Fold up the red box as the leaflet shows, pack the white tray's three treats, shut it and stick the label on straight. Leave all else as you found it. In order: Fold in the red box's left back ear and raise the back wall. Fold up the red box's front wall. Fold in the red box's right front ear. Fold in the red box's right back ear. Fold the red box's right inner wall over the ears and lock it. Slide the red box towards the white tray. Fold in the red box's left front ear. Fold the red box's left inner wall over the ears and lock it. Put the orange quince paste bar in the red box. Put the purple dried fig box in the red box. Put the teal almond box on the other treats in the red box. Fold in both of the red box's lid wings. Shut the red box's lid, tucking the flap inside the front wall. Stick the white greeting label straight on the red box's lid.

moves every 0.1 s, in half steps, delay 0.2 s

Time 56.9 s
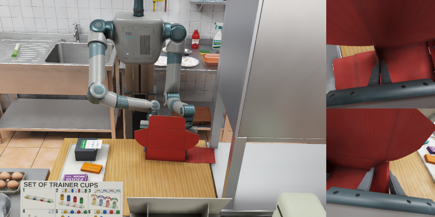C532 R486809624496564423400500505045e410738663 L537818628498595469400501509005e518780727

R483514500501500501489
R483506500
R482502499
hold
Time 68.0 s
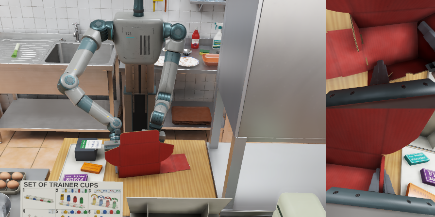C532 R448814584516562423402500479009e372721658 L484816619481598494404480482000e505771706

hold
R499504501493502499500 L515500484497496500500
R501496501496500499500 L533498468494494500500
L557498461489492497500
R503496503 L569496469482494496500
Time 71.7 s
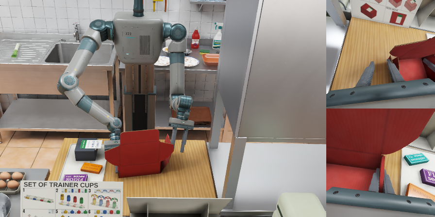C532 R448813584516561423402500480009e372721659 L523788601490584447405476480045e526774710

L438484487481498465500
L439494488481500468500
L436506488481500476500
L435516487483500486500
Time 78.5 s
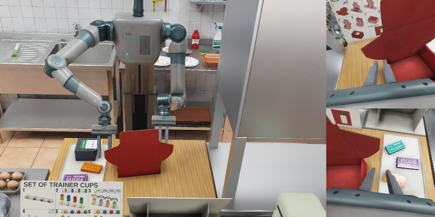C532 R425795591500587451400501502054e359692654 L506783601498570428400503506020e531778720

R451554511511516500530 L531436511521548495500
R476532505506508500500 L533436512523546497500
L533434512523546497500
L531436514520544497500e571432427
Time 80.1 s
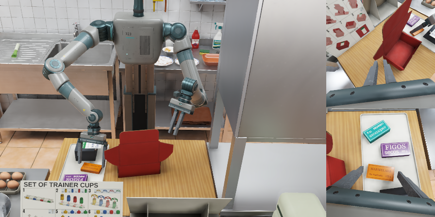C532 R410811593493593464402500519123e357699657 L517762604470584455417500556020e558759696

hold
hold
hold
R501498501500500500475
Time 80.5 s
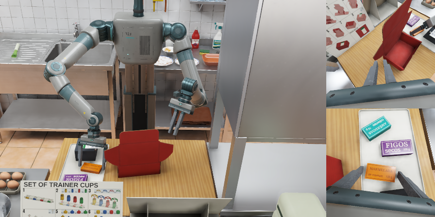C532 R409815593493593463402500519123e357702657 L516762604470584455417500556020e558759696

hold
hold
hold
hold
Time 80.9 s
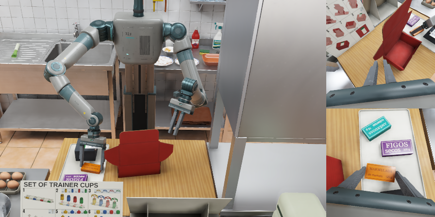C532 R410815593493593463402500519104e357702657 L516762604470584455417500556020e558759696

R500498503500500500493
R500480503e503484494
R500448503
R499434501
R499450504
R499476504
hold
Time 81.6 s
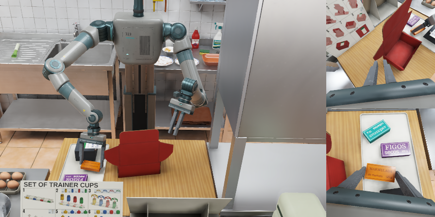C532 R410809593493593463402500519104e356697657 L516762604470584456417500556020e558759696

hold
hold
R504452501
R511412503499498501500e494446494
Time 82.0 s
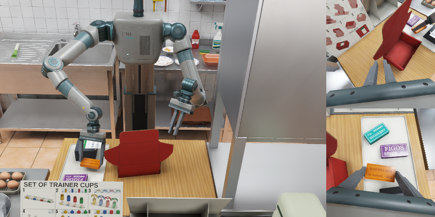C532 R409806593493593464402500519104e355696657 L516762604470584455417500556020e558759696

R545396502500492500500e507436487
R581418506500486500500e538454475
R616454507500480500500e570480465
R634478505500478500500
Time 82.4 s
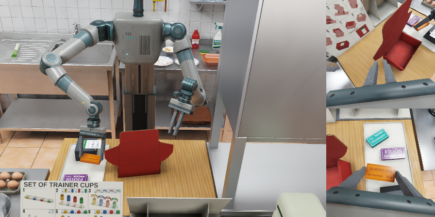C532 R411796593493593463402500518104e354689657 L516762604470584455417500556020e558759696

R641492503500476500500
R642498506500476500500e601516467
R640498508500474500500e604512470
R640496508499474499500e606512474
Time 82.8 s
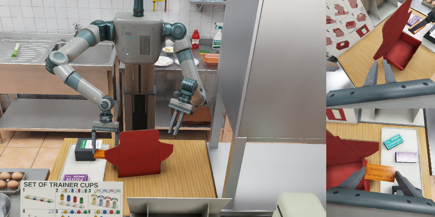C532 R432790593498593463400500506104e366687651 L517762604470584456417500556020e558759696

R640500508499474499500e610518478
R636510506499476499500e610524484
R616542507499480499500e602544493
R589576506499486499500e591566501
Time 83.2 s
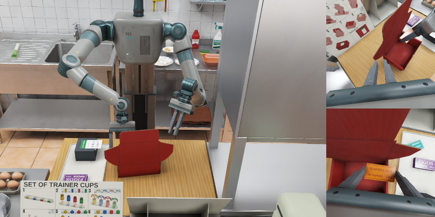C532 R456790594503593463400500492104e383688647 L517762604470584455417500556020e558759696

R551606505499490499500e568584510
R521620504e551588516
R501600504e531574516
R497568503e520552514
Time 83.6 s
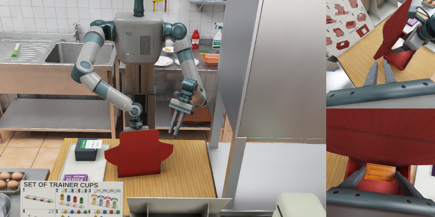C532 R473801594507593464402500482104e398697646 L517762604470584455417500556020e558759696

R494534503e511532508
Re507516504
R497502503
hold
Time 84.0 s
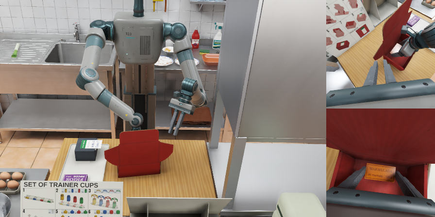C532 R473815594507593463402500481104e402706648 L517762604470584455417500556020e558759696

hold
R499498501
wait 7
R497498503500500500510
R497500503
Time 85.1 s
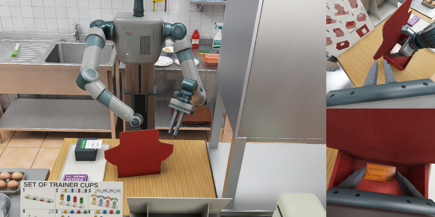C532 R473815594507593463402500481104e402707648 L517762604470584455417500556020e558759696

hold
R497500503
R497488503
R497448503
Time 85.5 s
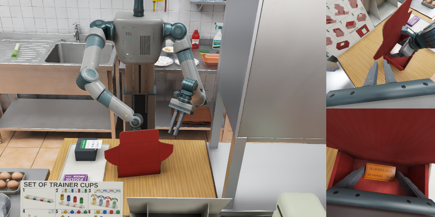C532 R473815594507593463402500481114e402707648 L517762604470584455417500556020e558759696

R496402501e477434483
R484374499500502500500
R463372495
R428404488
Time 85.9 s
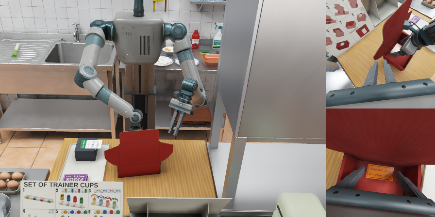C532 R473806594507593463402500481114e400703647 L517762604470584456417500556020e558759696

R394438480500502500500e408450503 L496498501501500499500
R370472477501504501500e400468511 L496498501
R361486474500504500500e400478517
R358494474500506500500e400488523 L499498501500500500500
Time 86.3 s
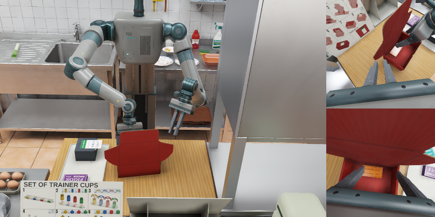C532 R461791592507593463402500482114e389690646 L517762604470585456417500556020e558759696

R358496474500504500514e401490527
R358498474500504500500e407492530
R361498474500504500500e414494531
R358498474500504500500e418494532 L500496503
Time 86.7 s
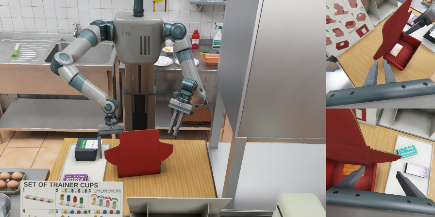C532 R438790587506593463401500485127e371686649 L516762604470585456417500556020e558759696

R358500474501504501500e426496534
R360498472500504500500e433496532
R365498467500506500500
R382506447500512500500
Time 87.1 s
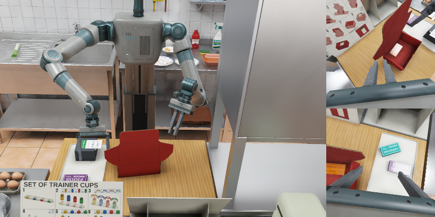C532 R414790582505593463401500487128e356685655 L516762604470585456417500556020e558759696

R404524432500518500500
R440562442499516501500
R473590465
R494578489499504501500e539556488
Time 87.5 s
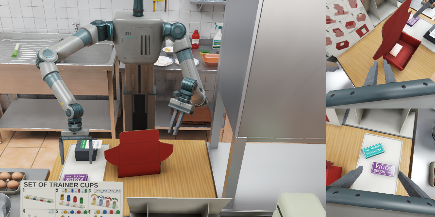C532 R395792573503593463400501493128e349686659 L516762604470585456417500556020e558759696

hold
R501510504
hold
R501498504
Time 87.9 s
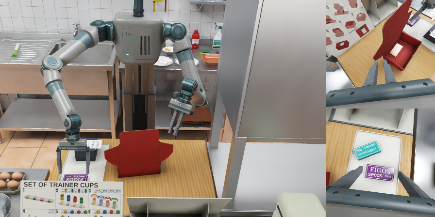C532 R392804570502593463400500496128e354695657 L516762604470585456417500556020e558759696

hold
hold
hold
R503498503
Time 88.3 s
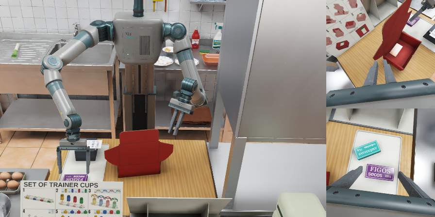C532 R393804570502593463400500496128e354695657 L516762604470585456417500556020e558759696

R503498503
hold
hold
R500528503
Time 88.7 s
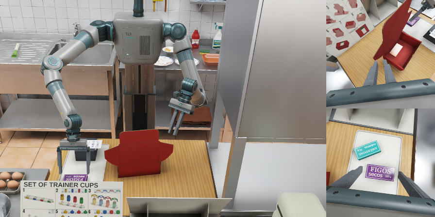C532 R393804570502593463400500496128e355695657 L516762604470585456417500556020e558759696

R500554503
R500564506
R500546503
R500524503
hold
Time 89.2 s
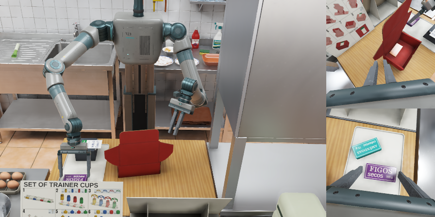C532 R393811570502593463400500496128e357700657 L516762604470585456417500556020e558759696

R500500503
hold
R500498503500500500484
hold
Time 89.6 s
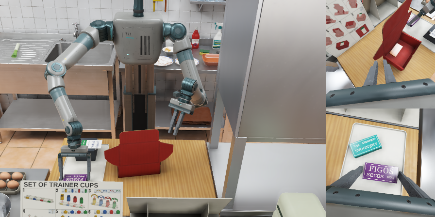C532 R393815570502593463400500496128e358703657 L516762604470585456417500556020e558759696

hold
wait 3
R500492503
R500464503
R500436503e484456499
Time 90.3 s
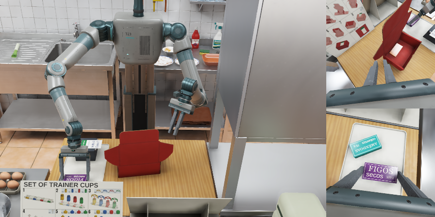C532 R393815570502593463400500496119e358703657 L516762604470585456417500556020e558759696

R503438503
R503460506
hold
R500494503
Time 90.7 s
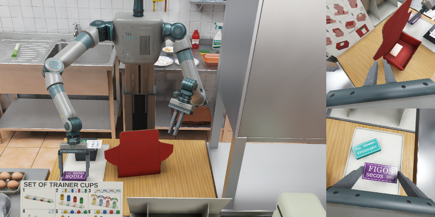C532 R393807570502593462400500496119e356697657 L516762604470585456417500556020e558759696

hold
hold
hold
hold
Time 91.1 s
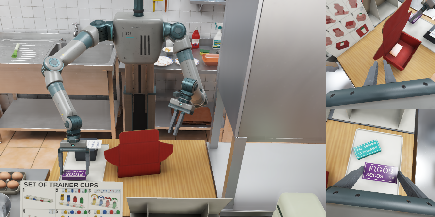C532 R393806570502593463400500496119e355696657 L516762604470585456417500556020e558759696

R499494504
hold
hold
hold
hold
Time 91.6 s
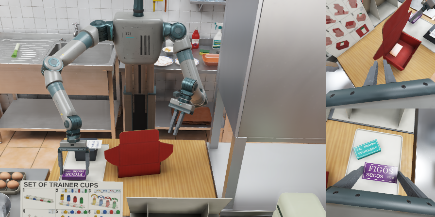C532 R393806570502593463400500496119e355696657 L516762604470585456417500556020e558759696

R504452504 L500498503
R511412508
R540396522500498500500
R573420543500496500500e504444490
R604454556500494500500e525464483
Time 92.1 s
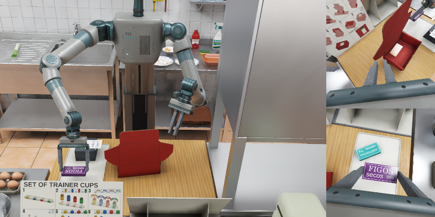C532 R393798571502593462400500496119e353692658 L516762604470585456417500556020e558759696

R620480563500492500500
R627494565501492501500
R625498566501492501500
R625498566500492500500e559506474
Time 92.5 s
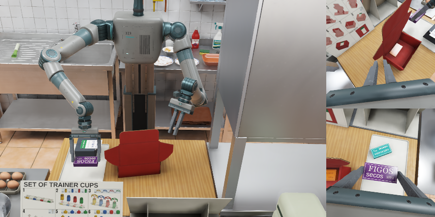C532 R410790579503593462400500493119e354684656 L516762604470585456417500556020e558758696

R626496569e566504472
R626498569501492499500e570508473
R625496566501492499500e575512475
R625498566501492499500e579512476
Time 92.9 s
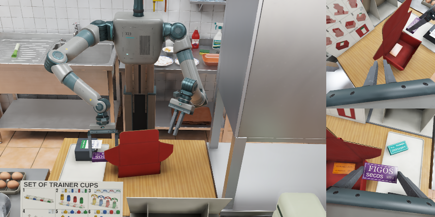C532 R431790590504593462401500489119e363685652 L516762604470585456417500556020e558759696

R625498566500492500500e586516477
R624502567500494500500e589520480
R621510565500494500500e595524483
R603542555499494499500e588544490
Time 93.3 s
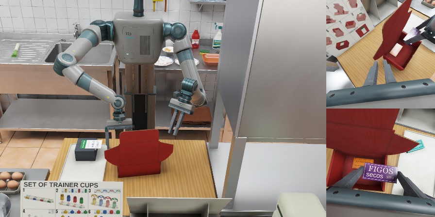C532 R452790600506593463401500485119e375686648 L516762604470585456417500556020e558759696

R578574543e576564499
R546608528e555586509
R520620514e541590515
R502600507
